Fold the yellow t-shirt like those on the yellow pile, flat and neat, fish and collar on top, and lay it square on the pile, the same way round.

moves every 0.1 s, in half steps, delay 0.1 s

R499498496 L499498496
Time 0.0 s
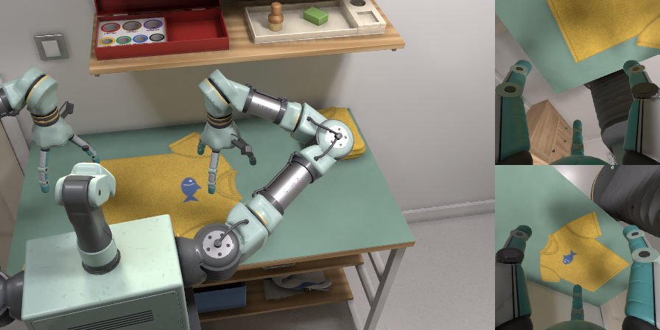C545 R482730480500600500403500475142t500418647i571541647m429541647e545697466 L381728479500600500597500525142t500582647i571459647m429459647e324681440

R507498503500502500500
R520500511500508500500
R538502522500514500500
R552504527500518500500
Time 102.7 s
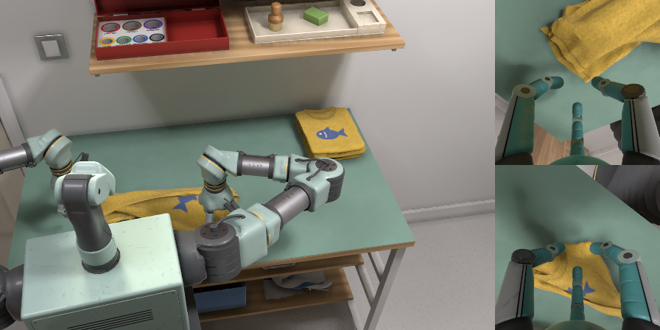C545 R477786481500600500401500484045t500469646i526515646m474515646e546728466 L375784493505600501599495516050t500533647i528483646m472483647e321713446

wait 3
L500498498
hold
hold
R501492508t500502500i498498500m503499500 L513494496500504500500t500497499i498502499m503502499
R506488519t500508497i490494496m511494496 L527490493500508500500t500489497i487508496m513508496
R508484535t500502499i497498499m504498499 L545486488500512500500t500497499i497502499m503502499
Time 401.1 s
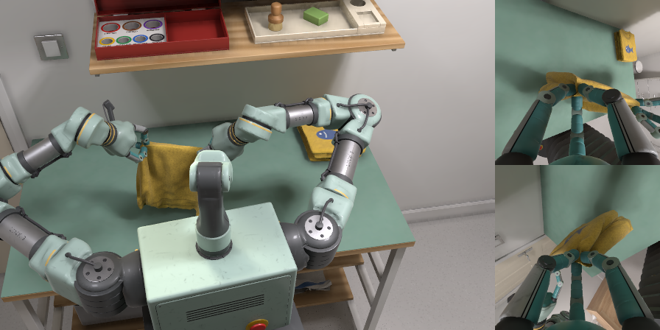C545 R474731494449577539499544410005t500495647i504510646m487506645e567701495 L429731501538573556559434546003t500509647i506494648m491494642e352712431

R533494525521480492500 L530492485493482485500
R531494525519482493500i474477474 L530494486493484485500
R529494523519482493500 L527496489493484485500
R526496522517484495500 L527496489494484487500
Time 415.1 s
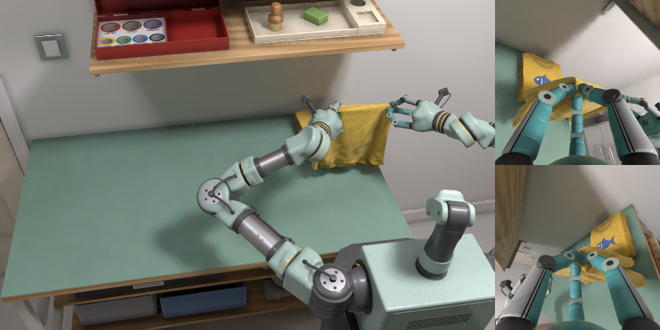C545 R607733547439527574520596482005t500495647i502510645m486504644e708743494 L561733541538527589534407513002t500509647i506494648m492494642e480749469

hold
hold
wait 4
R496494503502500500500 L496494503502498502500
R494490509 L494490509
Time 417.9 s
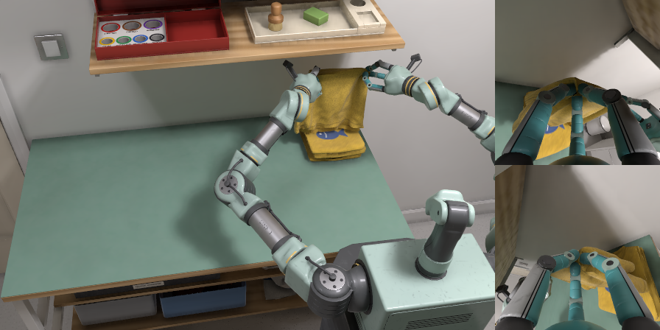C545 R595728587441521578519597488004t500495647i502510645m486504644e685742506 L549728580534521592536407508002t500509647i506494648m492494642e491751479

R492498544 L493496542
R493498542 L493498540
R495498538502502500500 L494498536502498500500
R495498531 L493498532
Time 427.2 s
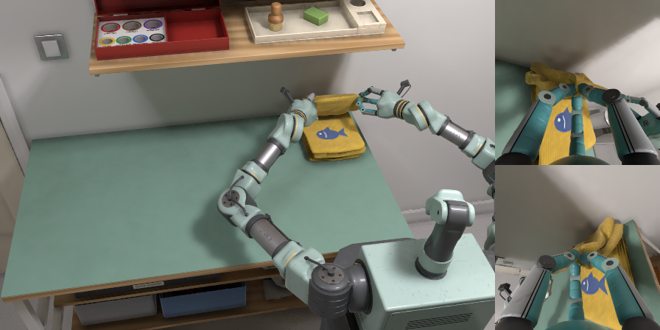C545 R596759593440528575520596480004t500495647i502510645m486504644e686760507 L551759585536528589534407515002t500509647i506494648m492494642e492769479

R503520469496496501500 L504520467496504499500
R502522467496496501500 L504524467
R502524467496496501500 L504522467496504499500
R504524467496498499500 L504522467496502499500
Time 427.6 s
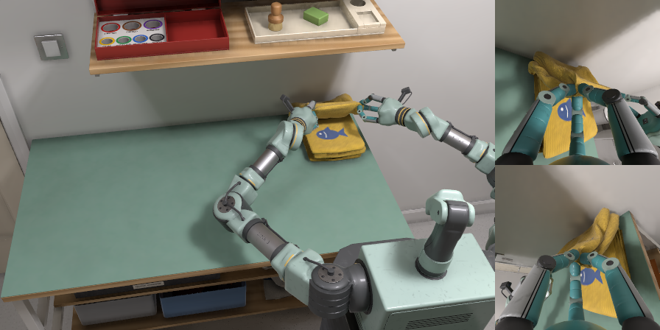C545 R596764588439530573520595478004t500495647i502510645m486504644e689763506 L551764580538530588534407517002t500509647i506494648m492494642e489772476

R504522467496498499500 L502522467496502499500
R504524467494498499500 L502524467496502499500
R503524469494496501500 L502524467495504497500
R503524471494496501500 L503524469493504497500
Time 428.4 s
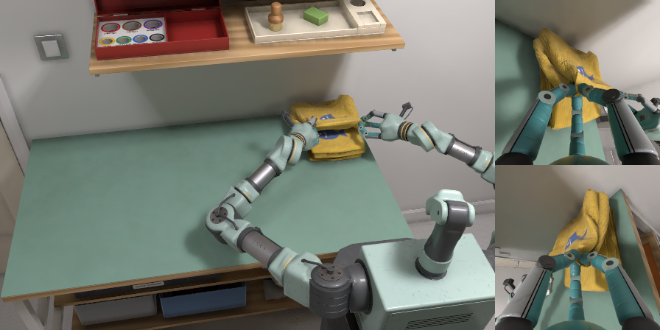C545 R597773577437534569521594473004t500495647i502510645m486504644e694768503 L552773569541533585533408521002t500509647i506494648m492494642e484777470

R502522477496498499500 L502520477
R502520479494498499500e506502497 L502520479496502499500
R503520481e506502497 L501520482496502499500
R503516483496498501500e504504497 L503518483496502499500
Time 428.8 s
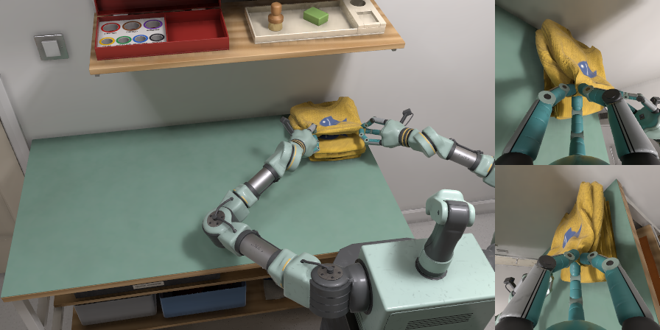C545 R598777574436536568521593470004t500495647i502510645m486504644e696770502 L552777566542536583532408523002t500509647i506494648m492494642e482778468

R501514484496498501500 L501516484496500499500
R501512486 L502512487
R500510490 L502510489498500498500
R501506494498500500500
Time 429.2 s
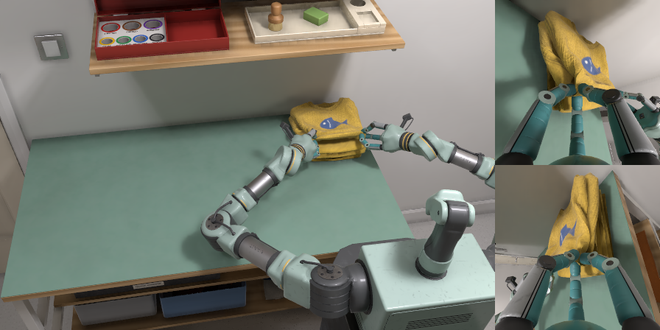C545 R598780571435538566521592468004t500495647i502510645m486504644e698771501 L552781563543537582532409525002t500509647i506494648m492494642e481779466

L501502494
hold
hold
hold
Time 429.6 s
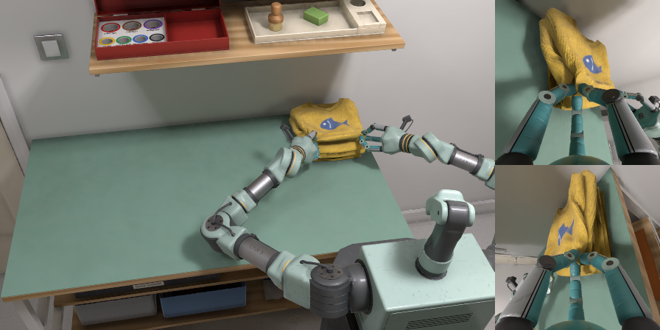C545 R598782571435538566521592467004t500495647i502510645m486504644e698771501 L553782563543538582531408526002t500509647i506494648m492494642e481780466

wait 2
R501498494 L501496496
R503498491 L501496494
R502498489 L502498489498500500500
R502498489 L502500487
R504500487498500498500 L501500486
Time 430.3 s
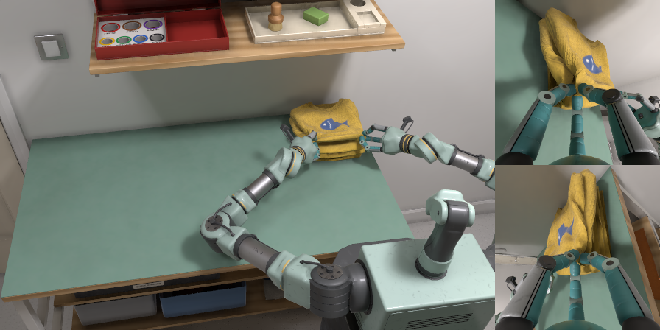C545 R598782570435538566521592467004t500495647i502510645m486504644e698772500 L553782562543538582531409526002t500509647i506494648m492494642e481780466

R504502487 L501502486498502500500
R504504487 L502502487
R502504487 L502504487498500500500
R502506489498500500500 L502506489498500500500
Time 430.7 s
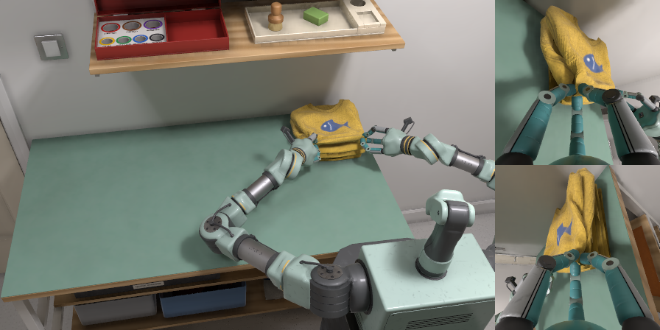C545 R599782568436539566522592467004t500495647i502510645m486504644e699772500 L553782560544539581532409527002t500509647i506494648m492494642e480780465

R502506489 L502506489496500499500
R501506492498500498500 L501506492
R501508492498500498500 L501506494
R501506494 L501506494
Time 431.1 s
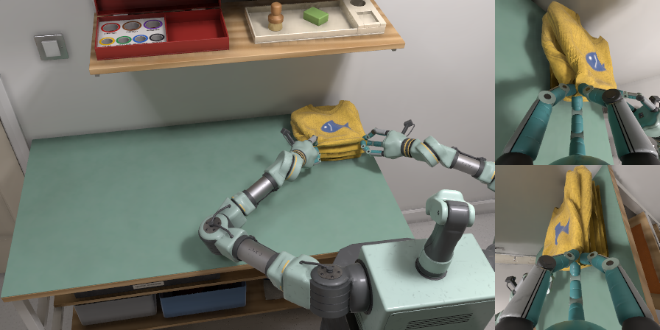C545 R599784567436540565522591466004t500495647i502510645m486504644e700772499 L553784559544540581531409528002t500509647i506494648m492494642e480780464

R501506496 L501506496498500500500
L501506496
hold
hold
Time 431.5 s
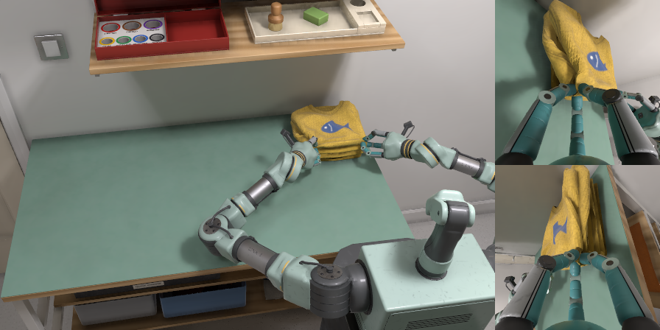C545 R599785566436541565522591465004t500495647i502510645m486504644e700773499 L553784558544540580531409529002t500509647i506495648m492494642e479781464

R500500498
R500500498498500500500t500523484i479479479m525490484 Lt500477485i472518475m518511487
R500498498t500506493i494488491m513497493 L502502498t500492493i488509488m506504496
Rt500487499i513499500m497506501 L502500498t500510499i508497497m492496503
R502494498t500482500i520503502m492510503 L503498495t500516500i516492499m486492505
R502492498t500481501i522506503m490511504 L503492495t500517501i517490500m484491505
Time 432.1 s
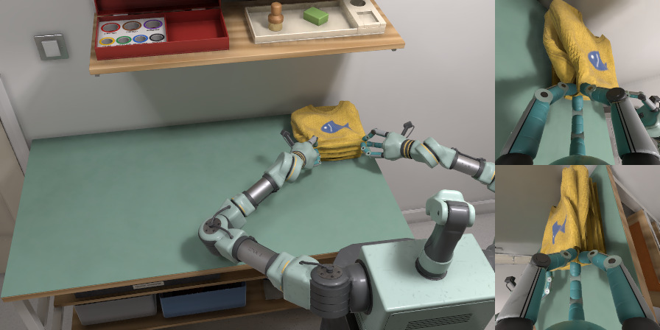C545 R599785566436541565522591464010t500487646i508507644m486506644e700773499 L553785558543541580531410529010t500514646i509495645m489493643e479781464

R502490498t500489501i514506502m492506502 Lt500510501i512493502m489494503
R502492498t500497500m497502500 L500490498t500502500i504497501m497498501
Ri500501500
R502494498m500499500 L499494496i499500500
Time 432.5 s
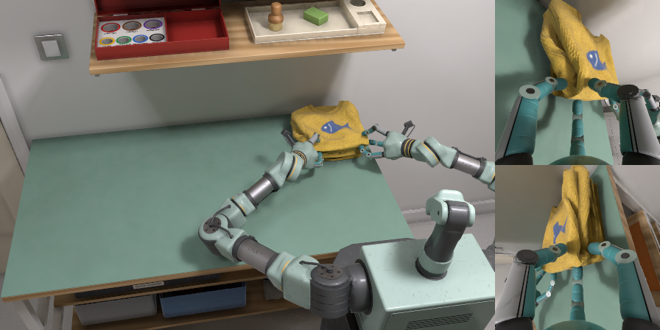C545 R599784566436541565522591464038t500473647i525514647m477514647e700772499 L554784558544541580531410529038t500527647i523487647m476486647e479781464

R501492496i498499500 L499494494
R503492495 L499494494
R503492493 L499494494
R503494493 L499494494
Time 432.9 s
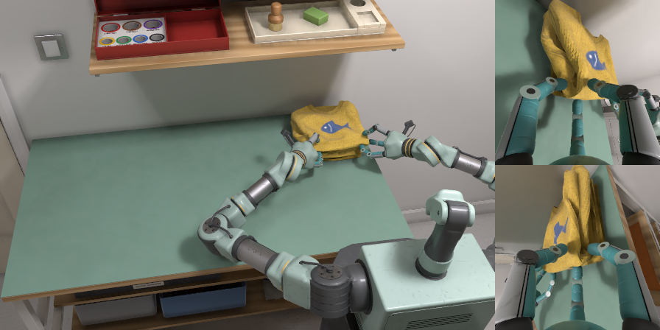C545 R600784566436541565522591464037t500474647i523513647m477513647e700772499 L553784557544541580531410529037t500526647i523487647m477487647e479780464

R505494493 L499496492
R504496491 L498496488
R506496489 L498498486
R508498486 L495498485
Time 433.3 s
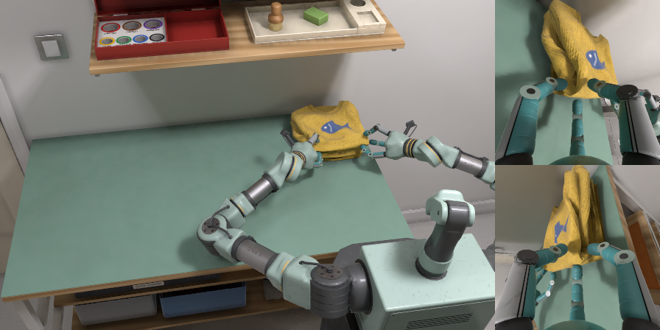C545 R600783565436541565522591464036t500474647i523513647m477513647e701772499 L553783556544541580531410529037t500526647i523487647m477487647e479780463

R509498484 L495498483
R511498482 L494496481
R511496480 L496496478
R512496477 L496496476
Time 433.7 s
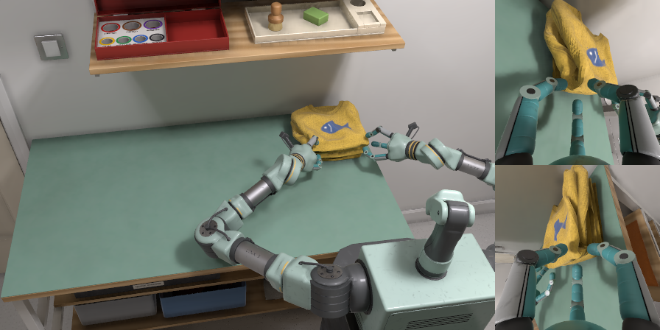C545 R602783562436541565522591464036t500474647i523513647m477513647e703772497 L552783553544541580531410529037t500526647i523487647m477487647e477780462

R514496475 L495496472
R516494475 L495492470500498500500
R517488471498500500500 L492488467
R517480469e520484488 L492480465498498500500
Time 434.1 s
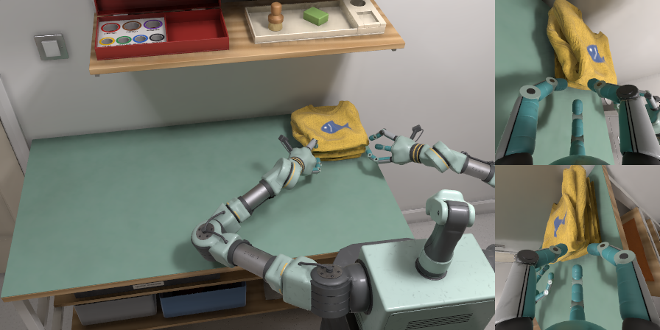C545 R604783559436541565522591464036t500474647i523513647m477513647e706772495 L551783549543541580531410529037t500526647i523487647m477487647e475780459

R518472466498502498500e519474491 L491474463498498502500
R514466467498504498500 L494466465496496503500
R513462471497504496500 L496464468496496503500
R510458474497504496500 L497458474496496503500
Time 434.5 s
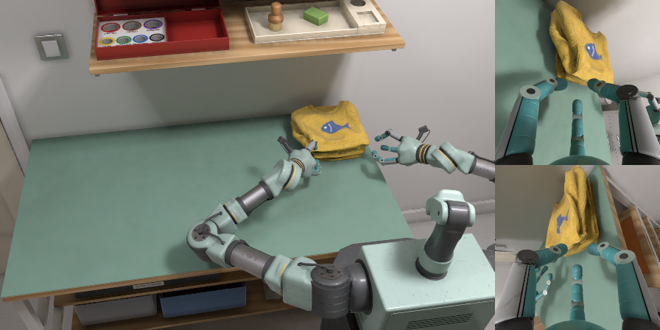C545 R607778553437542565522590463036t500474647i523513647m477513647e709768493 L550779543541543581531410531037t500526647i523487647m477487647e472777456

R506454477497504496500 L500456480496496503500
R504450479497504496500 L501450484496496503500
R503448481497504496500 L503448485496496503500
R501444484497504496500 L502444487496496503500
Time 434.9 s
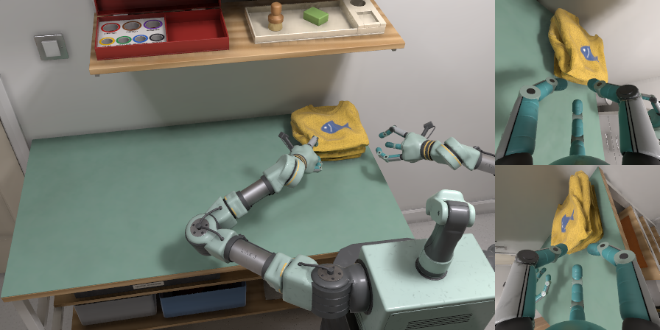C545 R608771550440545566523589461036t500474647i523513647m477513647e710763494 L549771540539545581532412534037t500526647i523487647m477487647e472772457

R501442486497504496500 L502442489496496503500
R502440487495504497500 L502442489494494501500
R502442489495506497500 L503442491
R501444492 L501444494494496503500
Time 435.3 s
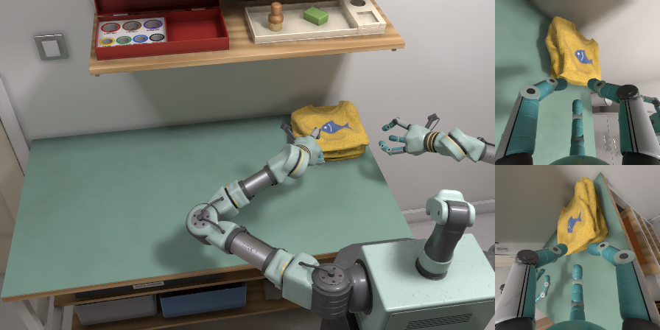C545 R609762547442547566524588458036t500474647i523513647m477513647e709756495 L549762538536548580532413537037t500526647i523487647m477487647e473764460

R501448492497504496500 L501448496496496503500
R499454494497504496500e489460504 L501452496496496503500e508456513
R499460496 L501458496
R500468498498502498500 L499468496498498500500
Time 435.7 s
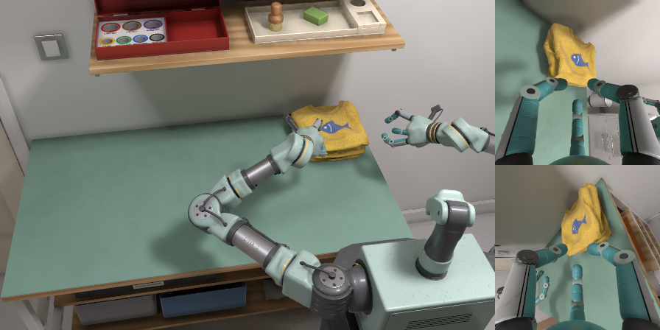C545 R609753547445550567524586456036t500474647i523513647m477513647e706748496 L550754538533550580532414540037t500526647i523487647m477487647e474757463

hold
L502492498
hold
hold
hold
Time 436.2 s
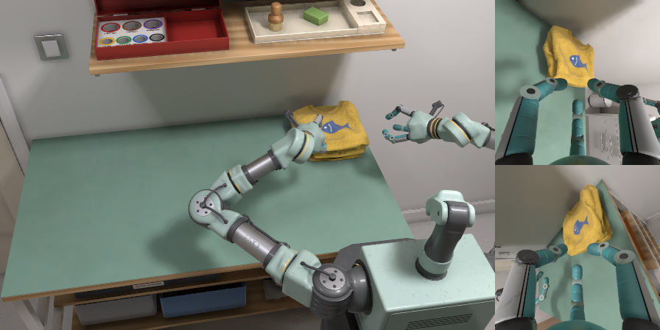C545 R609751547445551567524586455036t500474647i523513647m477513647e706745496 L550751538533551580532415541037t500526647i523487647m477487647e475753463

hold
hold
hold
R502498500
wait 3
R498496502502500500500t500496500i503502500m497502500 L500494502502500502500t500504500i503498500m497498500
R497492505504500499500t500488500i511506500m489506500 L499492508504500501500t500512500i511494500m490494500
R494490511508502501500t500480500i518510500m483510500 L501488514509498503500t500520500i518490500m483490500
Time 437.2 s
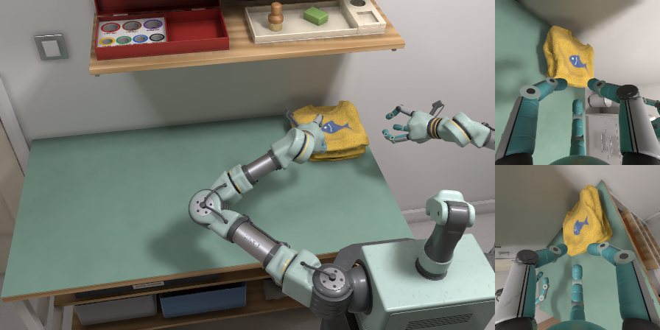C545 R609750547445550567524586455038t500473647i523513647m477513647e706745496 L550751538533550580532414541038t500527647i523486647m477486647e475753463

R492486514511502502500t500478500i520512500m480512500 L501488518511498502500t500522500i520489500m480489500
R491484518513502502500 L502484520513498502500
R491482520514502501500 L502484522513500502500m492496499
R490482522516502501500 L502482524515500503500
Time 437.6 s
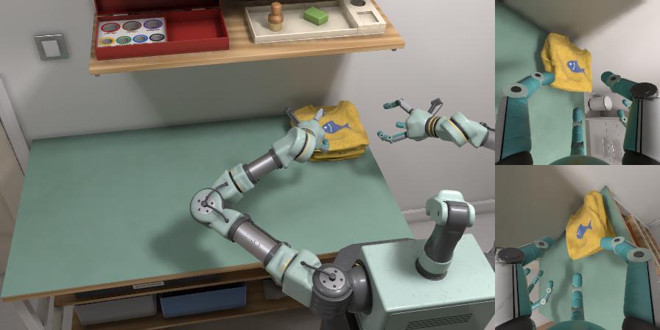C545 R608749550446546570523588459084t500449647i543525647m457525647e704745497 L550749541531546583533413536084t500551647i543475647m457475647e476753464

R490482524516502501500 L503482526515498503500
R490482524516502501500 L501480528517498503500
R490482526516502501500 L501478528517498503500
R488480526519502503500 L501480528517498503500
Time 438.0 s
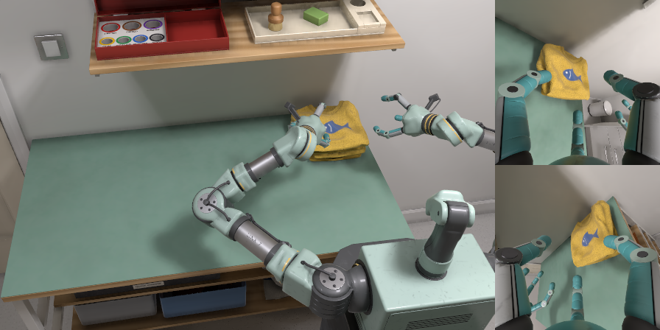C545 R606746554446539575523592468090t500447647i546527647m454526647e702746498 L550746546530540587534411529090t500553647i546474647m454474647e477754466

R488480524519500503500 L503478528517498503500
R490480524516502501500 L503482528517498503500
R492482522514502501500 L503482526517498503500
R491484520514502501500 L502484522515498503500
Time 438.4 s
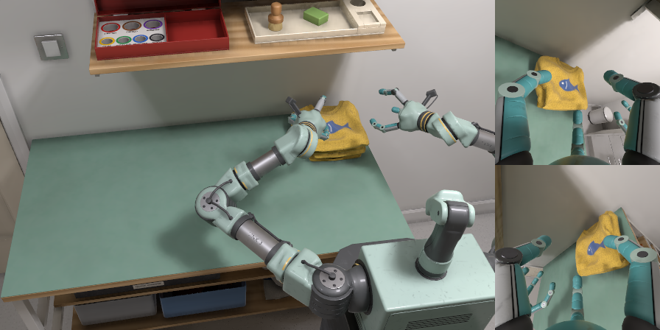C545 R604743559446531579522595477090t500447647i546527647m454527647e700748500 L550743551529531591536409520090t500553647i546474647m454474647e479755468

R491486518513500502500 L502484520513500502500
R493486516511500502500 L501486516511500502500
R496488513509502503500 L501488514508500501500
R497492507506502501500 L501492506506498501500
